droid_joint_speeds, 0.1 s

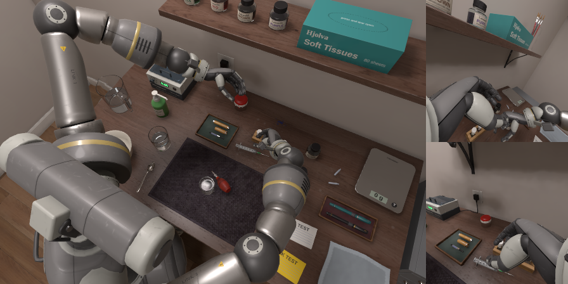R joints 115 -6 -118 52 -19 37 161, 659 234 170, -49 38 -79, 62 79 0, 13, tips 12 21 105, 13 57 105, 5 36 62, -9 34 55, -18 33 50. L joints 23 129 -23 121 -110 -19 -68, 602 309 363, 30 -82 -49, -94 -35 0, 27, tips 13 -20 105, 18 -59 105, 3 -59 105, -10 -60 102, -23 -61 92. Torso joints 168. Camera 437 -154 985, 7 46 -88, 96 -26 -6

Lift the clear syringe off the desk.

[0.04, 0.07, 0.17, 0.14, -0.35, -0.07, 0.20, 0.84, 0.000, 0.000, 0.000, 0.000, 0.000, 0.000, 0.000, 0.000, 0.000, 0.000, 0.000, 0.000, 0.000, 0.000, 0.000, 0.14, -0.03, -0.05, 0.02, 0.00, -0.01, -0.05, 0.67, 0.000, 0.000, 0.000, 0.000, 0.000, 0.000, 0.000, 0.000, 0.000, 0.000, 0.000, 0.000, 0.000, 0.000, 0.000, -0.038]
